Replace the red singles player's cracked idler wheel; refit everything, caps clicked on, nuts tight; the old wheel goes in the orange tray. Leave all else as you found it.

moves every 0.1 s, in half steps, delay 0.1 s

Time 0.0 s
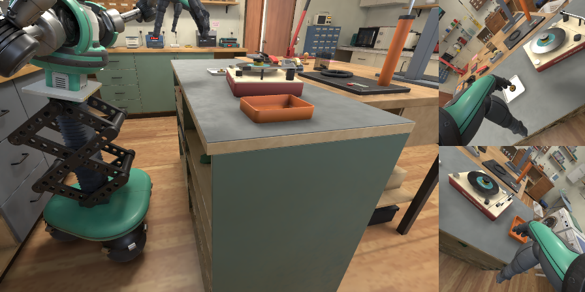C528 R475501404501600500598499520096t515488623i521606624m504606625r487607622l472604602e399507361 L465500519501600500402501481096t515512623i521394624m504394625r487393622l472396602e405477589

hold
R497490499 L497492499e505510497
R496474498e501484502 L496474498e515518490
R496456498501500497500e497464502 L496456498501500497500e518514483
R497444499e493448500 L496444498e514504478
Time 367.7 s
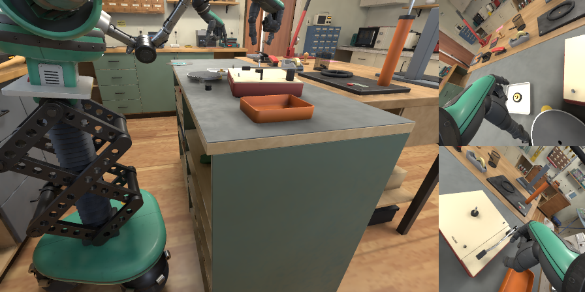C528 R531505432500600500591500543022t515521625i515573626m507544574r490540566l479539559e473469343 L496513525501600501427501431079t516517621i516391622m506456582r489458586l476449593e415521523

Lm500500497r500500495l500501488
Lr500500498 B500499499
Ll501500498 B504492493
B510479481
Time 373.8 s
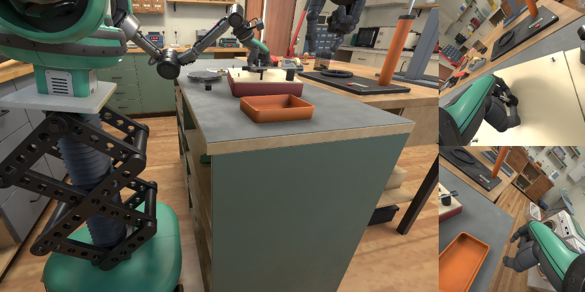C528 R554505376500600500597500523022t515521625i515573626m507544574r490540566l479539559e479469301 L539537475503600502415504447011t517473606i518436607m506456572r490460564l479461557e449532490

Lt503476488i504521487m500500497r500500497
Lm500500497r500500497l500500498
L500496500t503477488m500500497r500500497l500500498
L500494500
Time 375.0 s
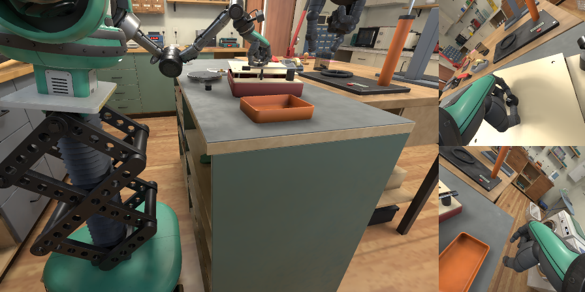C528 R554505376500600500597500523022t515521625i515573626m507544574r490540566l479539559e479469301 L539530475503600502415504448011t517472607i518436608m506455563r490458556l478459552e451530490

L500468500
L500468500
L499470498
L499472498
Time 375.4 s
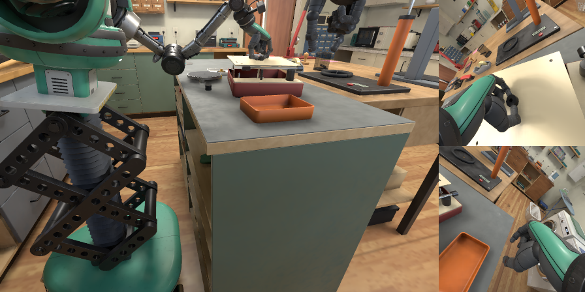C528 R554505376500600500597500523022t515521625i515573626m507544574r490540566l479539559e479469301 L539524475503600502415504447011t518472607i518436608m506455563r490458556l478459551e454527489

L500478500
hold
hold
hold
L495484511
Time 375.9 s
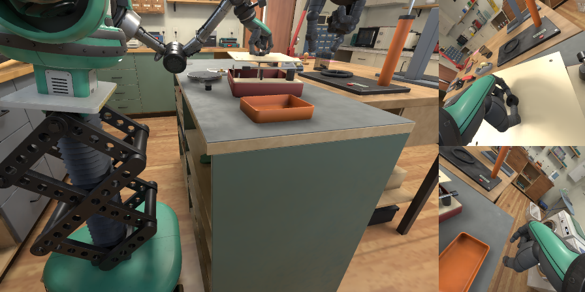C528 R554505376500600500597500523022t515521625i515573626m507544574r490540566l479539559e479469301 L539521475503600502415504447011t518472607i518436608m506455563r490458556l478459551e455525489

L490472524
L480474552
L470488576498500501500e468502546
L463498595e457506554
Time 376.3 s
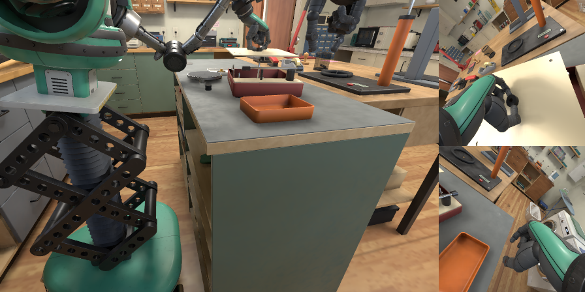C528 R554505376500600500597500523022t515521625i515573626m507544574r490540566l479539559e479469301 L536517482503600502415504447011t518472607i518436608m506455563r490458556l478459551e455524492

L461498602e451506553
L462498604499500498500
L461496602
L461498602
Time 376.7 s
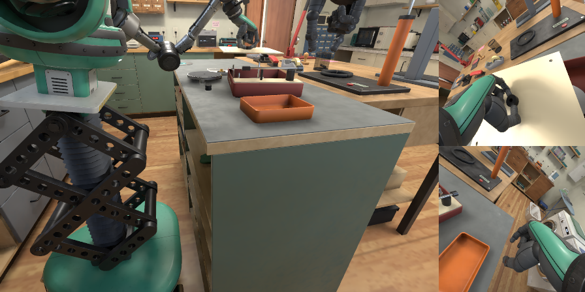C528 R554505376500600500597500523022t515521625i515573626m507544574r490540566l479539559e479469301 L529518504503600501415503447011t519472607i518436608m506455563r490458556l478459551e445526503

L461498602498500501500
L461498602
L461498602
L461498602
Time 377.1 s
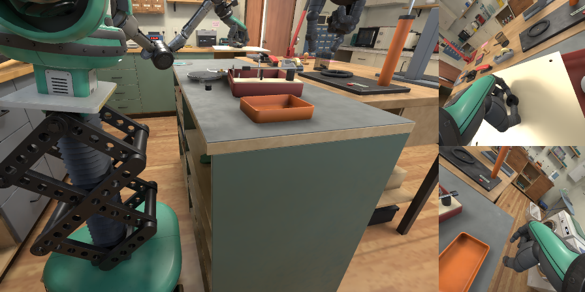C528 R554505376500600500597500523022t515521625i515573626m507544574r490540566l479539559e479469301 L521518525503600500415503448011t518472607i518436608m506455563r490458556l478459551e436525511

L461498602
L461498602
L461496602499500498500
L461498602
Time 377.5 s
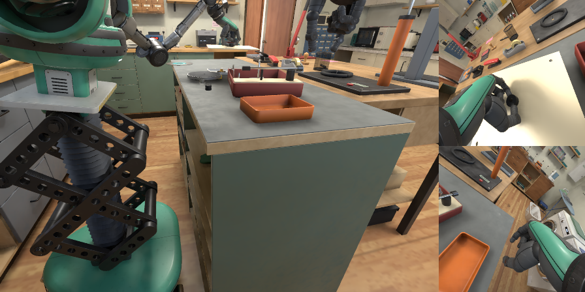C528 R554505376500600500597500523022t515521625i515573626m507544574r490540566l479539559e479469301 L513518547503600500415503448011t519472607i518436608m506455563r490458556l478459551e428523517

L461498602
L461496602
L461496602500498500500
L462504601
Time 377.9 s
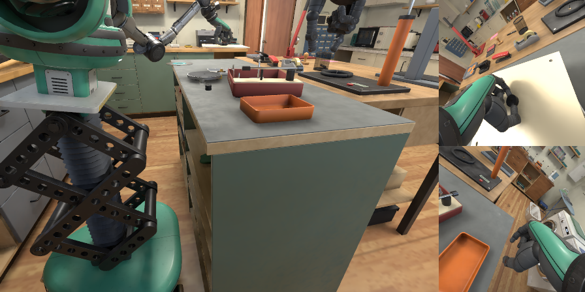C528 R554505376500600500597500523022t515521625i515573626m507544574r490540566l479539559e479469301 L505518568503600499415502448011t519472607i518436608m506455563r490458556l478459551e423519521

L463516598
L464534592
L467554583
L476576565499500498500
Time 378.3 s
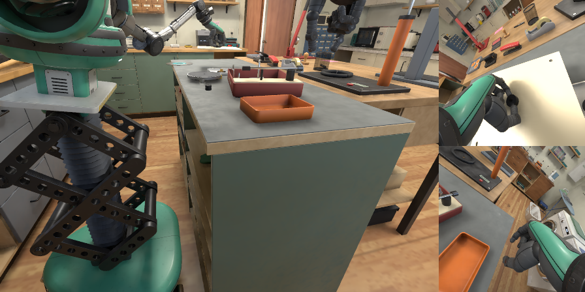C528 R554505376500600500597500523022t515521625i515573626m507544574r490540566l479539559e479469301 L497523588503600499415502447011t519472607i518436608m506455563r490458556l478459551e421513525

L483588546
L489590527
L493582512503500501500
L498562501
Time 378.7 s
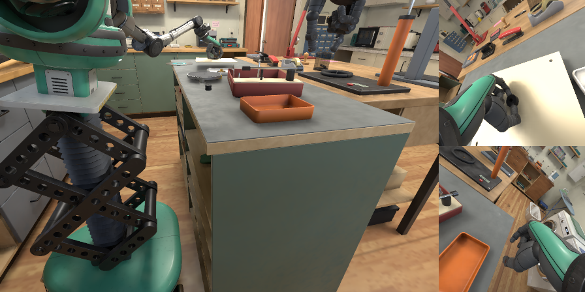C528 R554505376500600500597500523022t515521625i515573626m507544574r490540566l479539559e479469301 L494541597504600498415502447011t519472607i518436608m506455563r490458556l478459551e420514525

L499540498
L500522500
L501516497
hold
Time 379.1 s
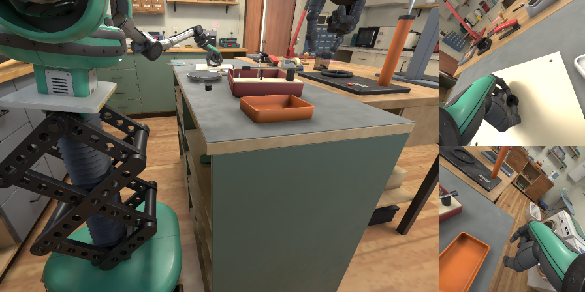C528 R554505376500600500597500523022t515521625i515573626m507544574r490540566l479539559e479469301 L494549598504600499415503447011t519472607i518436608m506455563r490458556l478459551e420518523

hold
Lt500477487r500499500l500499499
hold
hold
L500502500t500488495i502512494
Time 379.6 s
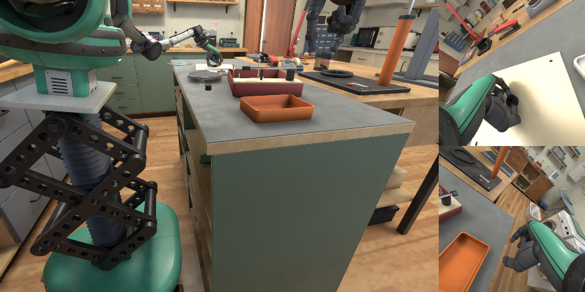C528 R554505376500600500597500523022t515521625i515573626m507544574r490540566l479539559e479469301 L494549598504600499415503447011t518472607i518436608m506455563r490457556l478458551e420518523

L500498500t501500500i500501500r500501500l500501501
Lt500501500i500499500
Lt500502500i500498500
Lt500503500i500498500
Lt500503500i500498500
L500494500t499507500i499492499m500501504r500500503l501501502
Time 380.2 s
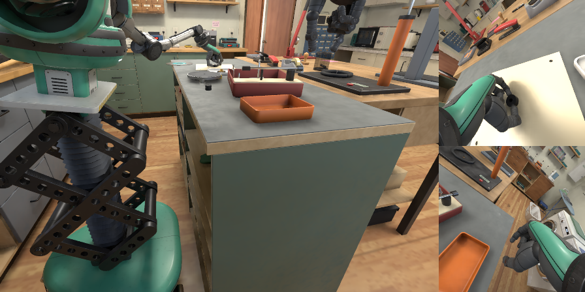C528 R554505376500600500597500523022t515521625i515573626m507544574r490540566l479539559e479469301 L494549598504600499415502447015t518475607i518433608m506455563r490458556l478459551e420518523

L500488500t498505499i499493499m500500506r500501504l501501503
L500474500m500500506r500502504
L499460498i499499500m500500506r500501506l501502503
L499438498m500501505l501501505
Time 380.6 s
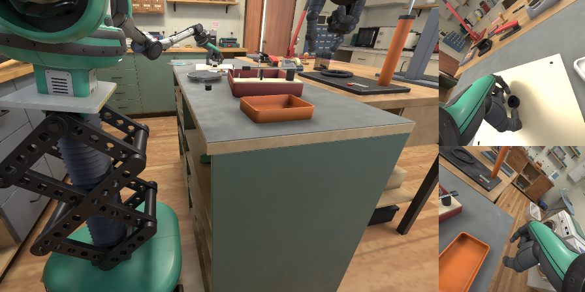C528 R554505376500600500597500523022t515521625i515573626m507544574r490540566l479539559e479469301 L494546598504600499415502447024t517480607i517426608m506456569r490460560l478460554e420517523

L500418500
L500404500m500500502r500500502
L498404501l500500501
L498414501r500500501
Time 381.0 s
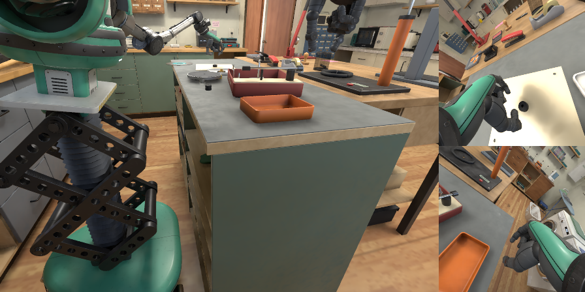C528 R554505376500600500597500523022t515521625i515573626m507544574r490540566l479539559e479469301 L494528597504600499415503447024t517480606i516426608m506457574r490460565l479461559e422509527

L500430500
L500452500
L500470500
L500486500
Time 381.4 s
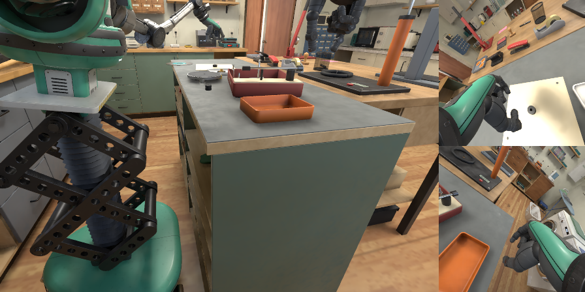C528 R554505376500600500597500523022t515521625i515573626m507544574r490540566l479539559e479469301 L494516597504600499415502447024t517480606i516426608m506456574r490460566l479461559e424504528

hold
hold
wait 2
Lt504498501i500497502m500500501
Lt525485504i500482507m499501515r500501505l500500502
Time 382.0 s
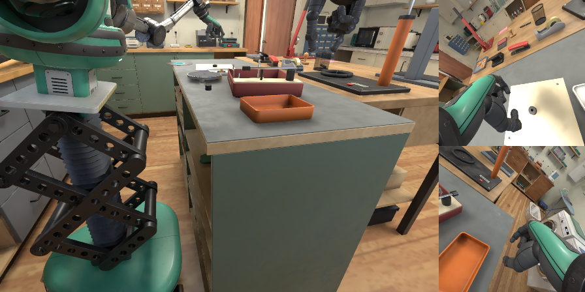C528 R554505376500600500597500523022t515521625i515573626m507544574r490540566l479539559e479469301 L494514598504600499415502447024t517480606i516426608m506456574r490460566l479461559e424503528

Lt544465497i502458506m497471545r498491535l500501513
Lt545447483i504441490m497419544r494448554l493478540
Lt524439469i508455485m499399513r492404530l481435536
Lt499448468i509477487m501425485r494412499l481422513
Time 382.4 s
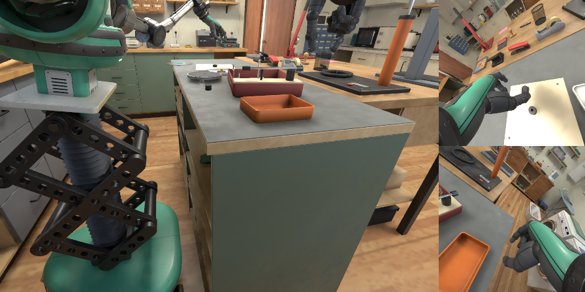C528 R554505376500600500597500523022t515521625i515573626m507544574r490540566l479539559e479469301 L494514598504600499415502447035t567438600i519372609m503404627r486432617l477453591e424503528

Lt488468478i506493493m501468482r499451482l487441486
Lt492489492i502501501m500493495l497477486
Lt495506506i494522517m499517510r501506504
Lt493522514i491555528m500571515r502544516l502520512
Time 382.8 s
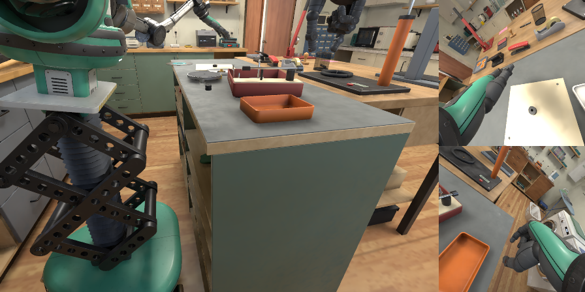C528 R554505376500600500597500523022t515521625i515573626m507544574r490540566l479539559e479469301 L494514598504600499415502447026t561398573i526361602m504353608r483362604l459381589e424503528

Lt482535514i493580521m502597481r505586497l510557512
Lt470543503i497565507m502575458r506583460l517576482
Lt471536495i500536498m503533455r506549451l514555459
Lt481523494i500510498l510521462
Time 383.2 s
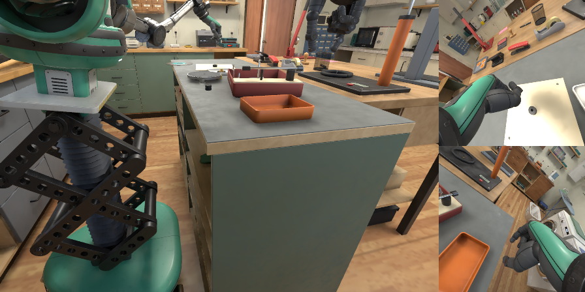C528 R554505376500600500597500523022t515521625i515573626m507544574r490540566l479539559e479469301 L494514598504600499415502447000t537438587i517442627m506453588r489456589l471453589e424503528

Li500503499m500501492
Lm500500498r500500494l501500495
R499500506500498500500t500503499i500496499 L503500491500502500500t497503498i501505498m500500499
R495502518500496500500t501511498i501488498m500500498r500501499l500500499 L511502473501506497500i501504499
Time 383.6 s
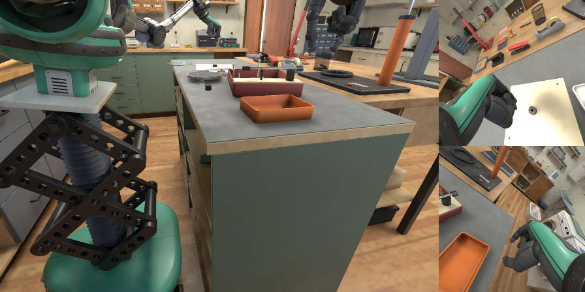C528 R554505376500600500597500523021t515522625i515572626m507544574r490540566l479539559e479469301 L494514597504600499415502447000t523454582i517449625m506456575r490460568l477461561e424503528

R494506533500494500500t500503500i500496500m499500500r500501500l500499500 L519504450502510496500i501504499
R491508547500490500500t501507499i501493499m499500500l501500500 L528508430504516495500i500503499
R489510558500488500500t501518495i502483494m500500498r500500498l500500498 L533508414504520492500i499500500
R487514567502486499500t500498500i499502500m500500501r500500501l500500501 L538508406503520491500
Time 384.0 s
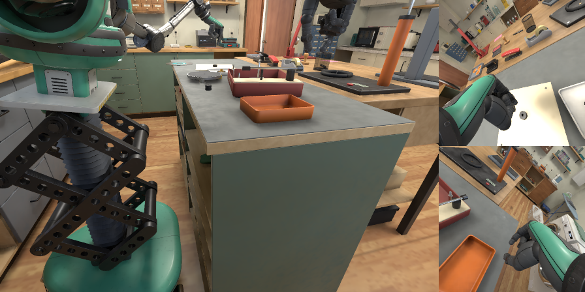C528 R553506384500600500596500529009t515530624i516563625m506544574r490541565l479539559e482468304 L498515586507600501411506455000t521456580i518453624m506456574r490460567l478461560e422509526

R487514574501486497500t499493502m500500501l500500501 L539510401502520492500i500499500
R487514577501484497500e529492539 L541510400503522493500
R485512578500484500500e527488542 L541510400503522491500
R485512578502484499500e527490542 L540510402503522491500
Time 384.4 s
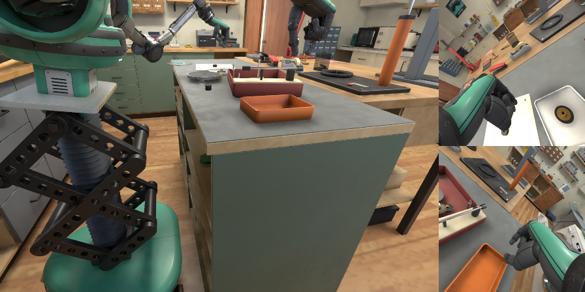C528 R550509399501600500592499539013t515527624i515566625m506544574r490541566l479539560e487467311 L507517566513599503406513469000t521456580i517453624m506456574r490460567l478461560e421520521

R485516578502484499500 L540510402502522492500
R487514577502484499500 L540510402500522490500
R487512577502484499500 L539506401500522490500
R485514578502484499500 L539510401500522490500
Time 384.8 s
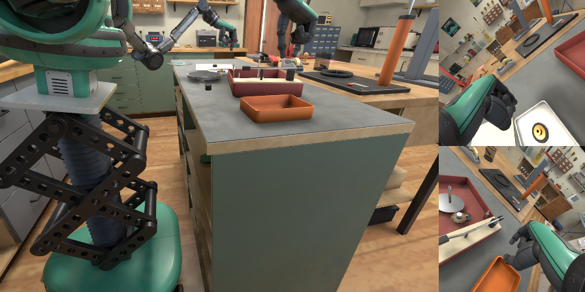C528 R547512416501600501587498550014t515526625i515567625m506544574r490541566l479539560e493466321 L515519545520598502403520484000t521456580i517452624m506456574r490460567l478461560e422527516

R485514578501484497500 L539508401500522490500
R487514577501484497500e519500557 L540510402500522490500
R487514577502484499500e516498555 L540510402500522490500
R487514577502484499500e515504558 L540510402500522490500
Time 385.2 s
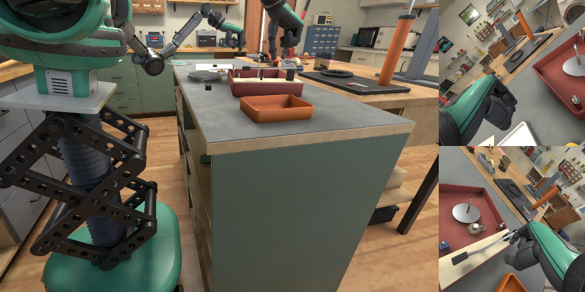C528 R544515432502600501580498560014t515526625i515567625m506544574r490541566l479539560e498467332 L524521524527596499404527500000t521456580i517452624m506456574r490460567l478461560e424532510

R484516576502484499500e515510560 L539510401499522491500
R485514578502484499500e511508563 L540510402498522489500
R488518571502484499500e508508558 L538508404498522489500
R489528558502486499500 L537508405498520489500
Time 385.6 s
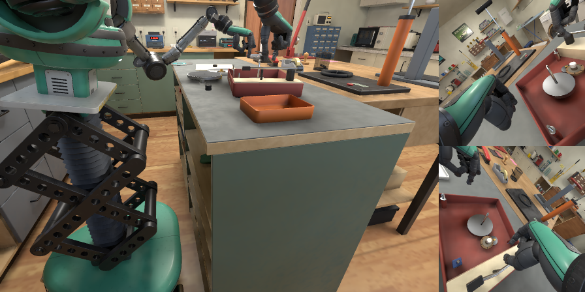C528 R541518448502600502573497569014t515526625i515567625m506544574r490541566l479539560e501468345 L533523503533594494407534515000t521456580i517452624m506456574r490460567l478461560e428536504

R492536542502492499500 L534508411499518491500
R495536525501496497500 L532508423499516491500e522512468
R498532511 L524504443498512494500
R498522504500498500500 L514502464499508496500
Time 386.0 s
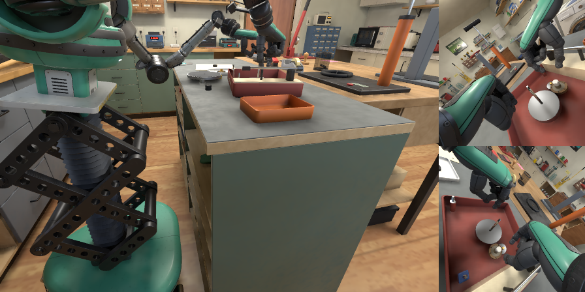C528 R540526456503600502569496573014t515526625i515567625m506544574r490541566l479539560e502471353 L540525486538592489412539526000t521456580i517452624m506456574r490460567l478461560e433538498

R498510501 L506500481501506497500
R500502500 L503502493499502498500
hold
hold
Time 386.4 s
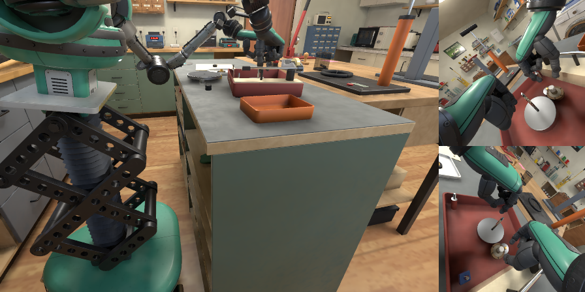C528 R540528457502600502568497573014t515526625i515567625m506544574r490541566l479539560e502473354 L541525482539591487413541529000t521456580i517452624m506456574r490460567l478461560e434539496

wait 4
R499500498
L499498498
hold
R499498498
hold
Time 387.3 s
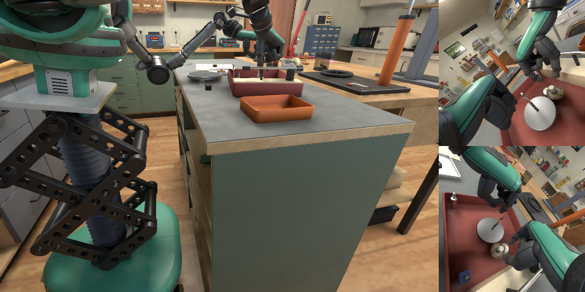C528 R540528456502600503568497573014t515526625i515567625m506544574r490541566l479539560e502473354 L541525482539591487413541528000t521456580i517452624m506456574r490460567l478461560e434539496

R500500500 L500502500
R499506503 L500520500
R497514507 L500538500
R496522508 L499552503
R496524508 L499552503
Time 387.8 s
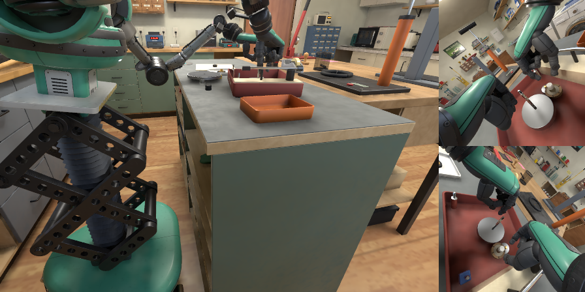C528 R539529457502600503568497573014t515526625i515567625m506544574r490541566l479539560e502474354 L541529482538591487413541528000t521456580i517452624m506456574r490460567l478461560e432540495

R496524505 L500546500
R498522504 L499536498
R498518501 L500528500
R498514501 L500522500
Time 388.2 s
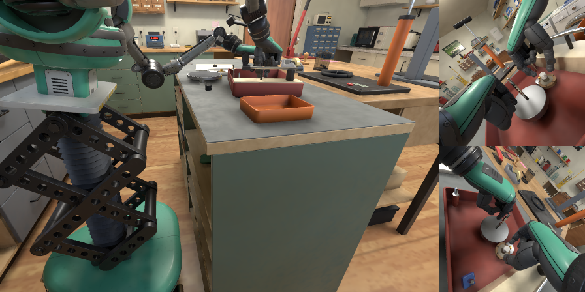C528 R539534458502600503568497573014t515526625i515567625m506544574r490541566l479539560e503476355 L541539482539591487413541528000t521456580i517452624m506456574r490460567l478461560e428543494

R500510500 L500522500i499495502
R503510501 L500528500i500500501
Li499497501
L504528499i500501500
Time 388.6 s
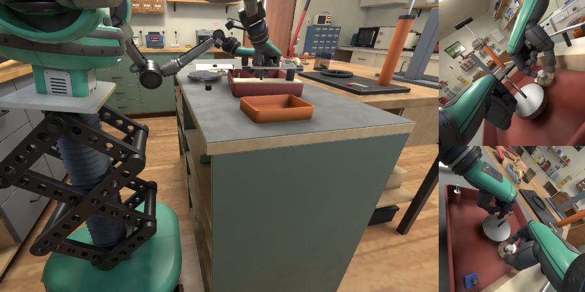C528 R538536458502600503568496573014t515526625i515567625m506544574r490541566l479539560e503477356 L541540482540591487414542528000t521456580i517451625m506456574r490460567l478461560e427543493

hold
hold
hold
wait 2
R507504503
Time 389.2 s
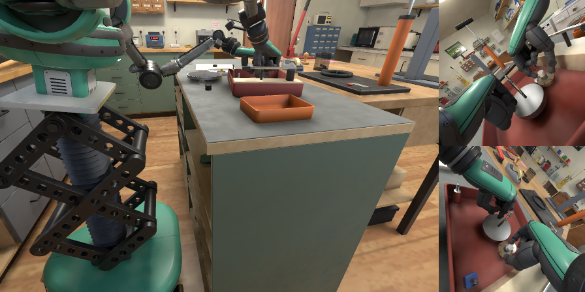C528 R538537458502600503568496573014t515526625i515567625m506544574r490541566l479539560e503478356 L541540482541590487414543528000t521456580i517452625m506456574r490460567l478461560e427544493

hold
R507504503
hold
hold
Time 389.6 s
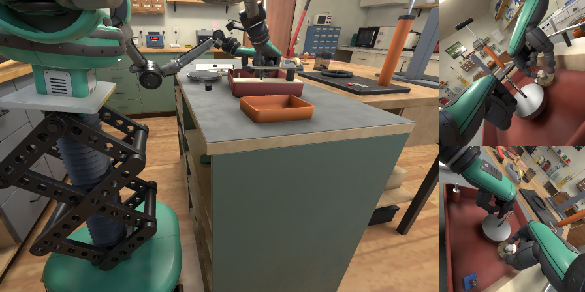C528 R539537458502600503568496573014t515526625i515567625m506544574r490541566l479539560e503478356 L541540482541590487414543528000t521456580i517452625m506456574r490460567l478461560e427544493

hold
hold
R504502502
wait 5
Rt500507500i500496501
hold
Rt500507500i500494500
Rt500506500i501492500
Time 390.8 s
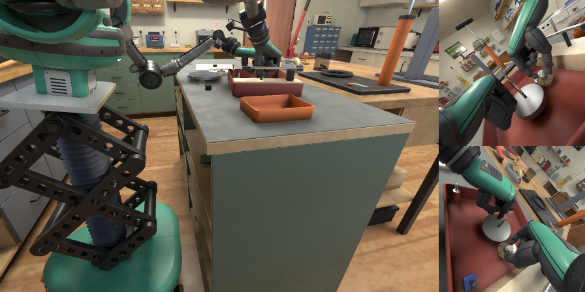C528 R539537458502600503568496573007t515532625i515563626m506544574r490541566l479539560e503478356 L541540482541590487414543528000t521456580i517452625m506456574r490460567l478461560e427544493

Rt500501500i501493500
hold
Rt502511496i502490496m500500499r500500499l500500499
Rt502520493i503483493m500500497r500500497l500500497 Li500502499
Rt503526490i504477489l501500497
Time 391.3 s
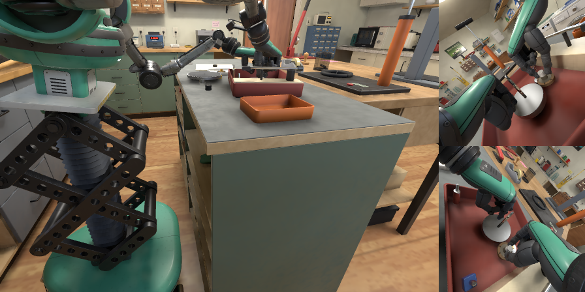C528 R539537458503600503568496573003t514533625i516558626m506544574r490541566l479539560e503478356 L541540482541590487414543528000t521456580i517451625m506456574r490460567l478461560e427544493

Rm500500497r500500497
Rt504524491m500500497r500500497l501501497
Rm500500497 Li501504499
R502500506500500500500t506523491m500500497r500500497l500500498
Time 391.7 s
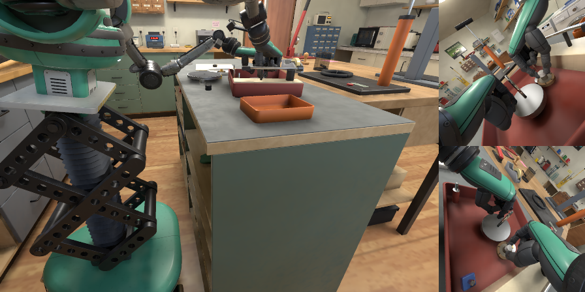C528 R539537458503600503568496573000t513535624i518557626m506544570r490541562l479539556e503478356 L541540482541590487414543528000t521456580i517451625m506456574r490460567l478461560e427544493

R502498506m500500497r500500497l500500498
R501496504e499490503 Li500503498
R501494504t508524491m500500497r500501497l500501498
R502492506 Li500502499
